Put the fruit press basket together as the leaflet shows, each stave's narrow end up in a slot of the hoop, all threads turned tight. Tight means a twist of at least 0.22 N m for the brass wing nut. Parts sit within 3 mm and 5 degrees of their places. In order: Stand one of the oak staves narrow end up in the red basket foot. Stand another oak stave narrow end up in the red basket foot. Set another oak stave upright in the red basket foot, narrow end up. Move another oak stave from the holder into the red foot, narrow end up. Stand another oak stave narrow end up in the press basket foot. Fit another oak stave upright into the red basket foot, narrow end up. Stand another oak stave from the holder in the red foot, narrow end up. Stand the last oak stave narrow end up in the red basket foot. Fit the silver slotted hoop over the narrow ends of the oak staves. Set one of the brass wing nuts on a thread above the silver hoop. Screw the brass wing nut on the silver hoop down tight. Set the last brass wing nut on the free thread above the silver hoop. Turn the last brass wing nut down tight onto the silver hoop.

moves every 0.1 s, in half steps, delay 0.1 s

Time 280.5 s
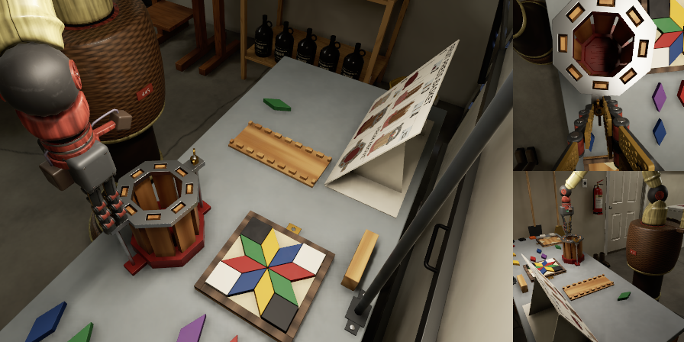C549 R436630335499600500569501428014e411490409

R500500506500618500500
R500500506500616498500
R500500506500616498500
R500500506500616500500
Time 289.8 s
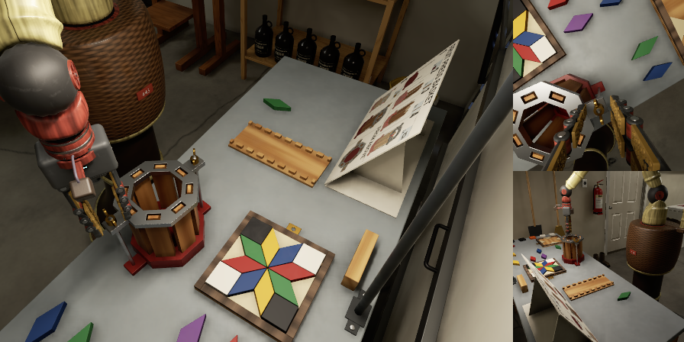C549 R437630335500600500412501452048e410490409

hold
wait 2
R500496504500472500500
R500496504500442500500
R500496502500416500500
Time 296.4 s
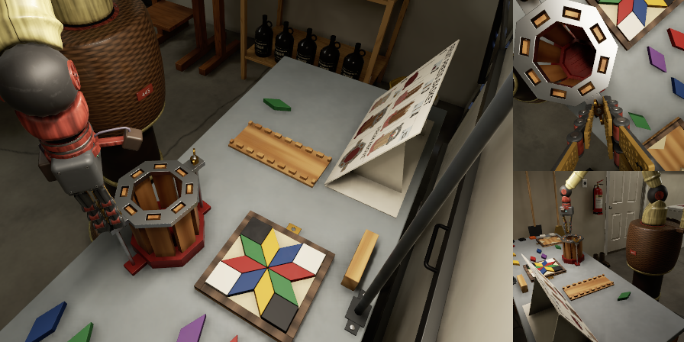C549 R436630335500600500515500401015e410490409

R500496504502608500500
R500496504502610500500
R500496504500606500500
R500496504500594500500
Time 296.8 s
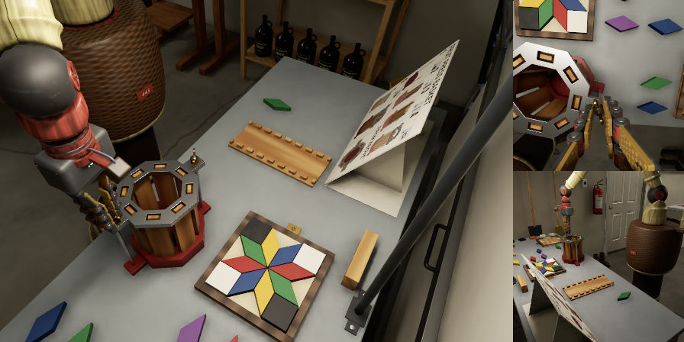C549 R437630335500600501441501419015e410490409

R500496504500574500533
R500496504500544500500
hold
hold
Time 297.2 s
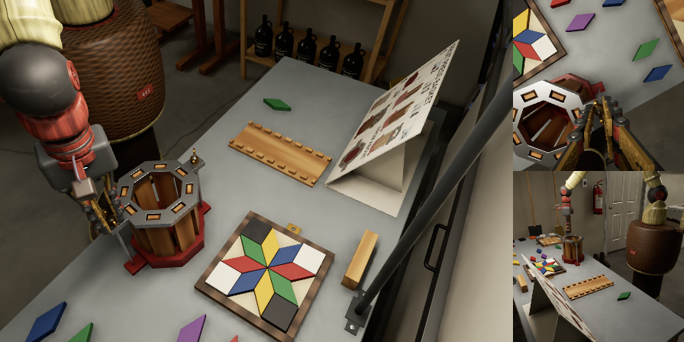C549 R437630335500600500412501452015e410490409

hold
hold
hold
hold
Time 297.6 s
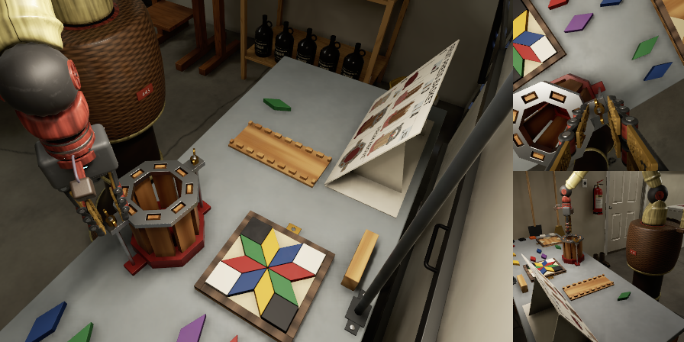C549 R437630336500600501412501452040e410490409

hold
hold
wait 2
R500496504500472500500
R500496504500442500500
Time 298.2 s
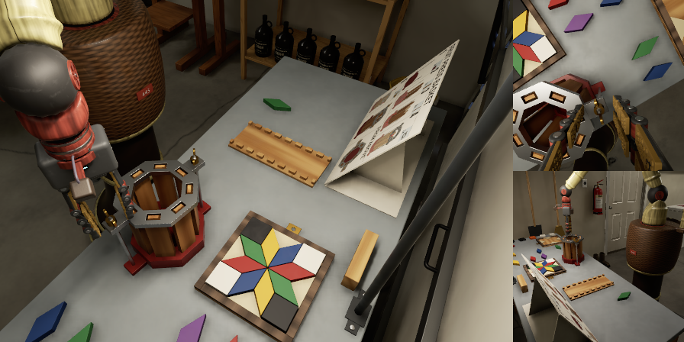C549 R437630336500600501412501452048e410490409

R498496504498416500500
R498496504498402500500
R498496504500394500500
R500496502500392500500
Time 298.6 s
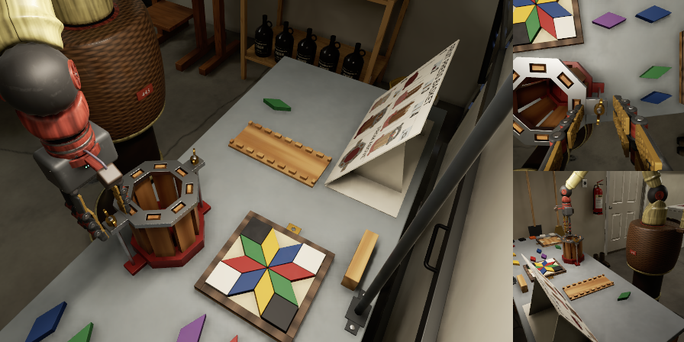C549 R437630336500600500450500414048e410490409

R500496502500392500500
R498496504500392500500
R498496504500392498500
R498496504500392498500
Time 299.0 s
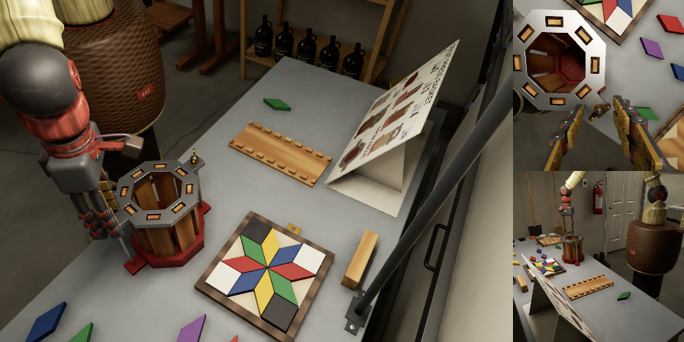C549 R436630336500600501534501406048e410490409

R498496502498394500500
R498496502498394500500
R498496502500392500500
R498496502500392500500
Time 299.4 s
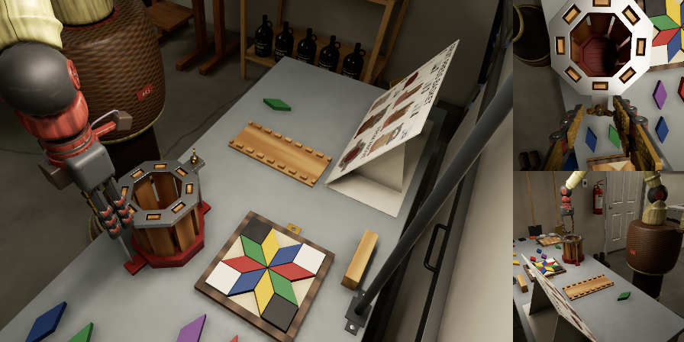C549 R436630336500600501585500447048e410490409

R500496502498392500500
R500496502498392500500
R500496502500392500500
R500496502500392500500
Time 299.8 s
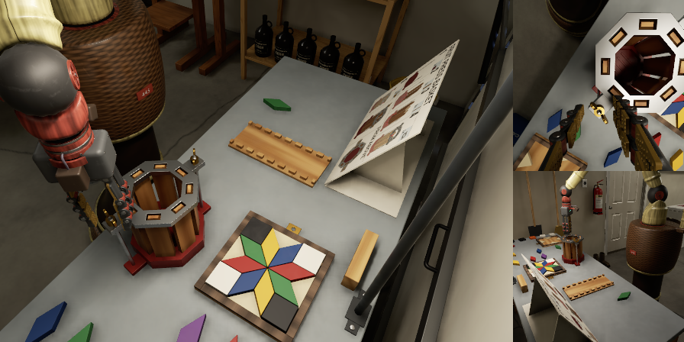C549 R436630335500600500595500532048e410490409

R500496502500392500500
R500496502500392500500
R500496502498392500500
R500498504498392498500
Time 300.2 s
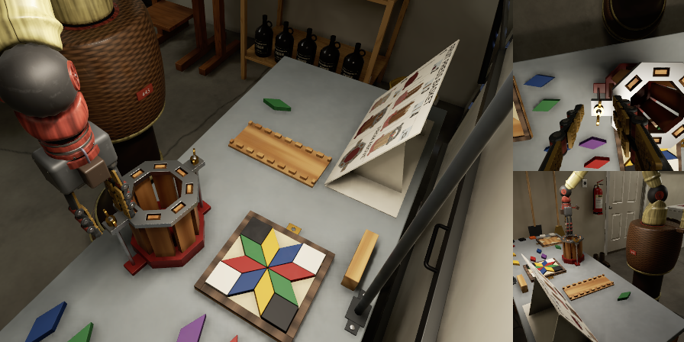C549 R436630335500600501545499589048e410490409

R500498504500392500500
R500496502500394500500
R500496502498394500500
R500496504498392500500
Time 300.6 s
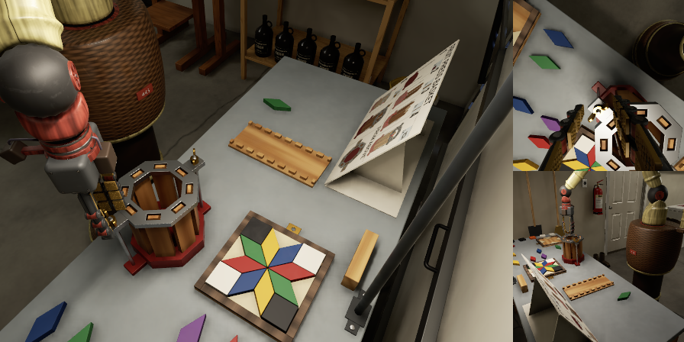C549 R437630335500600501470499596048e410490409

R500496504500392500500
R500494504500392500500
R500496504500392500500
R500496504500394498465
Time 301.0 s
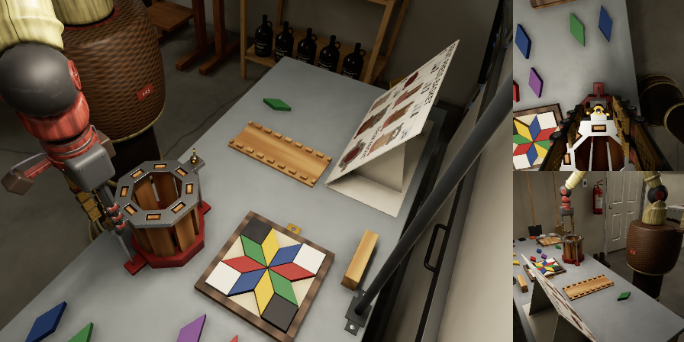C549 R437630335500600501417500556048e411490409

R500496504500408498500
R498496504498426500500
R498498504498456500500
hold
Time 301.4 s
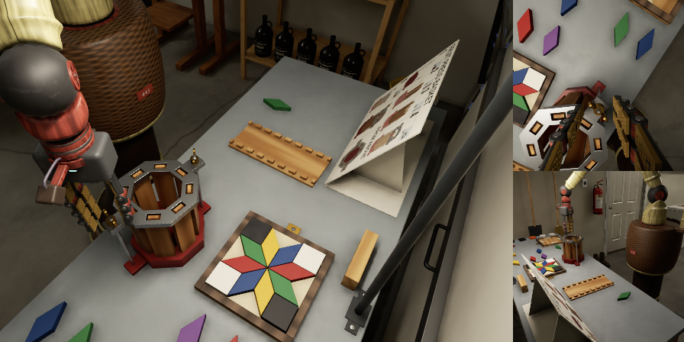C549 R437630335500600501400500493048e410490409

hold
R500494502500506500500
R500496502500528500500
R500494502500556500500
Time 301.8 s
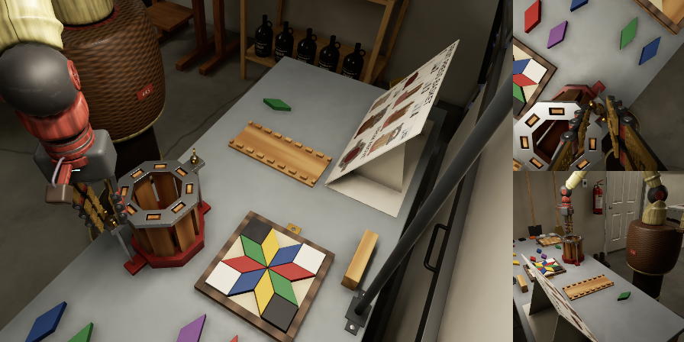C549 R436631336500600501401500489020e410490409

R500496500500582500500
R500494502500600500500
R498494502500608500496
R498496502500608500500
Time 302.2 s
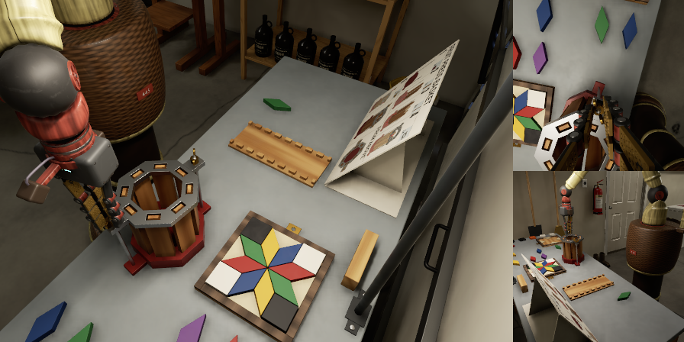C549 R437631335500600500408500539016e410490409

R498496502500608500500
R498496504502608502500
R498496504502608500500
R498496504502608500500
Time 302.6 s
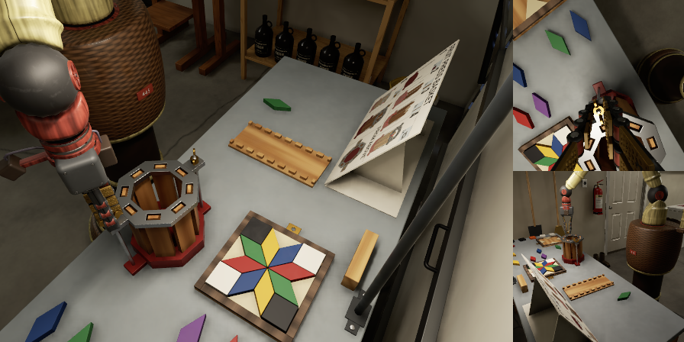C549 R437631335500600500470500595015e410490409

R498496504500608500500
R498496504500608502500
R498496506502608500500
R498496506502608500500
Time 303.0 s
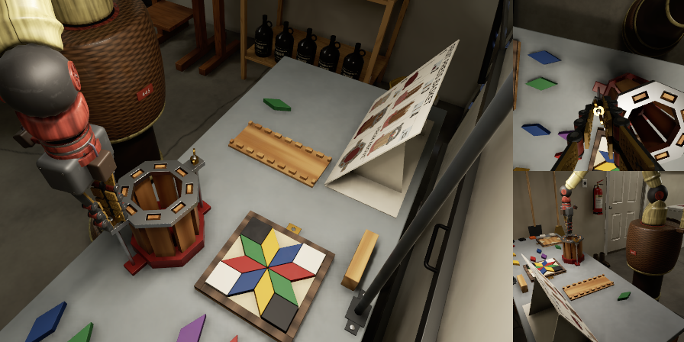C549 R437631335500600500546500589015e410490409

R498496506502608500500
R498496506500608500500
R498496506500610500500
R498496506502610500500
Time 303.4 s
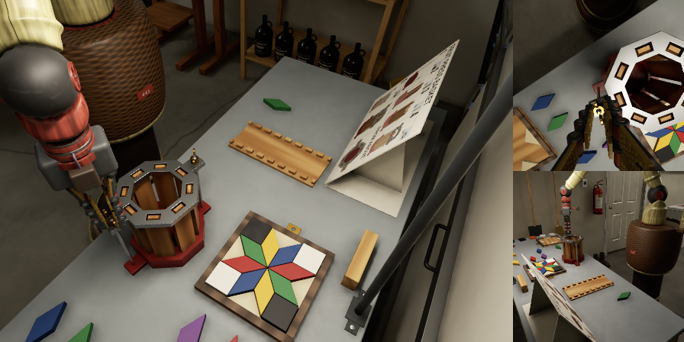C549 R436631335500600500595500532015e410490409

R498496506502608500500
R500496506502608500500
R500496506500608500500
R500496506500608500500
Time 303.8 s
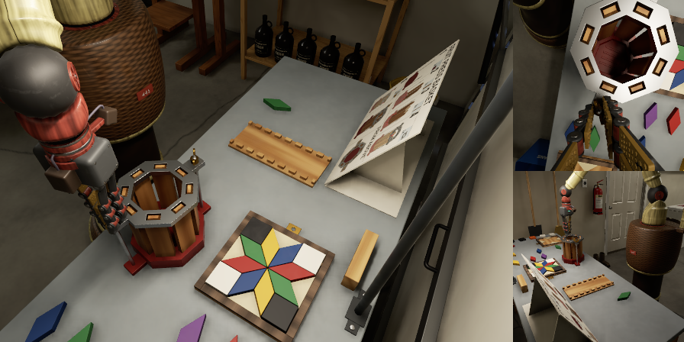C549 R436631335500600501590500456015e410490409

R500496506500608500500
R500496506502608500500
R500496504502608500500
R500496504500608500500
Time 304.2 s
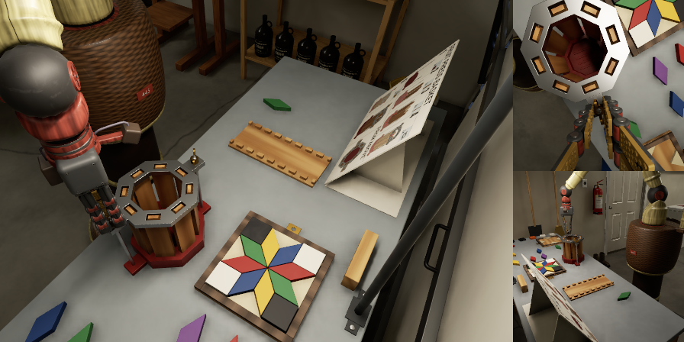C549 R436631335500600501533501406015e410490409

R500496504500608500500
R500496504500608500500
R500496504500608500500
R500496504500606500500
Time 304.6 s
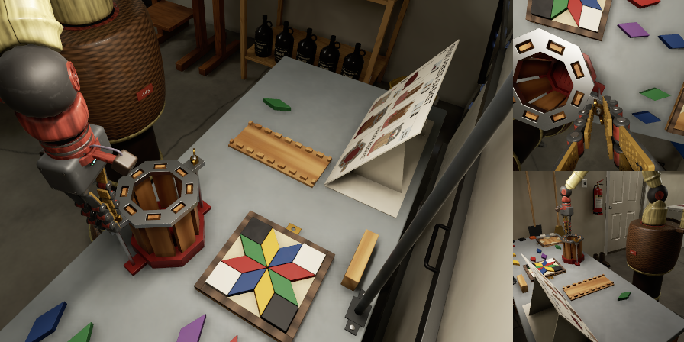C549 R437631335500600500458501409015e410490409

R500496504500594500500
R500496504500576500533
R500496504500544500500
hold
